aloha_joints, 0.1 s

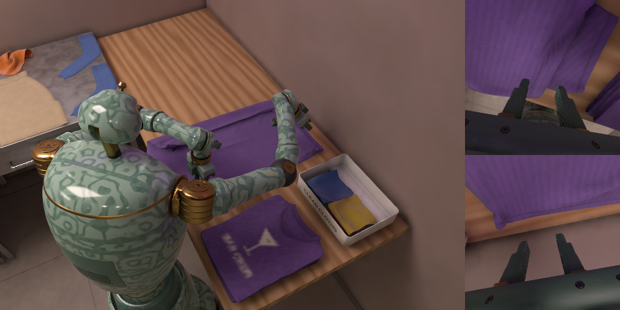R joints 79 41 -53 69 67 -102 -89, 700 -435 901, 42 -37 -83, 66 75 0, 41. L joints 92 -16 -86 92 131 -124 119, 305 -139 887, -11 7 -99, -55 -84 0, 40. Torso joints 235. Base. Camera -392 -553 1984, 60 24 -77, 34 -94 -3
[1.602, -0.285, -1.493, 1.605, 2.282, -2.172, 2.069, 0.36, 1.372, 0.716, -0.925, 1.205, 1.175, -1.772, -1.555, 0.37, 0.235, 0.000, 0.000, 0.000]

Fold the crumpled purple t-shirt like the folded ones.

[1.602, -0.283, -1.492, 1.607, 2.282, -2.172, 2.069, 0.36, 1.372, 0.715, -0.926, 1.204, 1.175, -1.772, -1.555, 0.37, 0.235, -0.023, -0.026, 0.004]
